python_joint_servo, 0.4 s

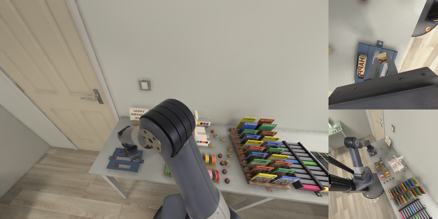R joints -55 40 91 0 50 115, 317 361 84, 0 -2 -100, -86 -51 1, 21. Torso joints 495. Base. Camera 25 163 730, 76 7 -65, 10 -100 0
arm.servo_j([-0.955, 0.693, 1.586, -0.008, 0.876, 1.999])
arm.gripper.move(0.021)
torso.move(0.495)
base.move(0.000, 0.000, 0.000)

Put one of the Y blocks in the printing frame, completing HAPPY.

arm.servo_j([-0.977, 0.930, 1.139, -0.005, 1.075, 2.477])
arm.gripper.move(0.000)
